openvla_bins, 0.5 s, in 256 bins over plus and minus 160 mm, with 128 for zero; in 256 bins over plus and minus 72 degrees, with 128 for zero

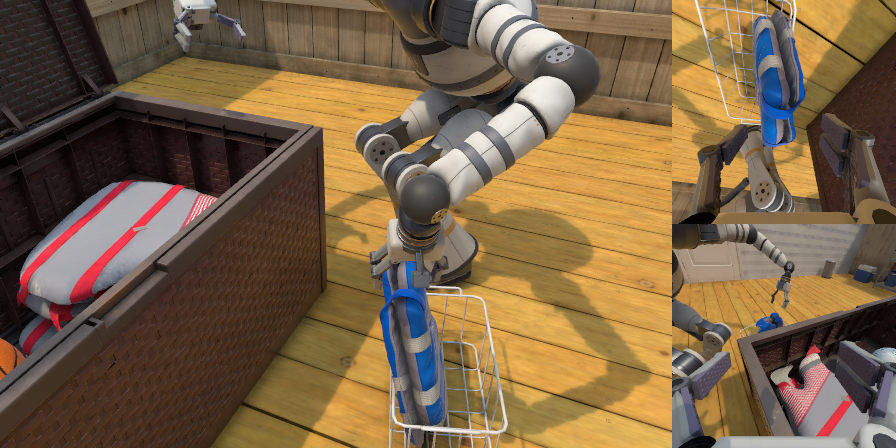R -266 -407 1253, 50 77 -39, -81 26 -53, 120. L 122 88 975, 0 53 85, -100 3 -2, 90. Camera 1010, -1 -83 -56

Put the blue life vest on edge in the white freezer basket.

128 128 128 128 128 128 255 124 116 116 128 128 128 234
